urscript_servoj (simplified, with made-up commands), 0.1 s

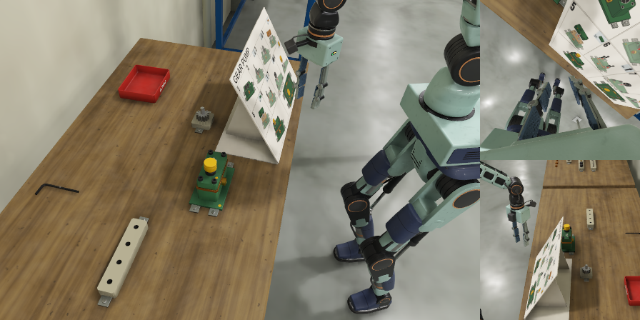R joints 17 11 14 116 -4 53 -35, 431 -28 190, 0 0 -100, 57 -82 0, 46. Torso joints 409. Base. Camera 741 791 822, -11 -68 -72, -99 12 3
servoj([0.2912, 0.1902, 0.2489, 2.0245, -0.0636, 0.9326, -0.6126])
rq_move(169)
set_torso([0.409])
set_base([0.000, 0.000, 0.0000])

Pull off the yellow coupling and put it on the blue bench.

servoj([0.2788, 0.1931, 0.2800, 2.0225, -0.0717, 0.9330, -0.7220])
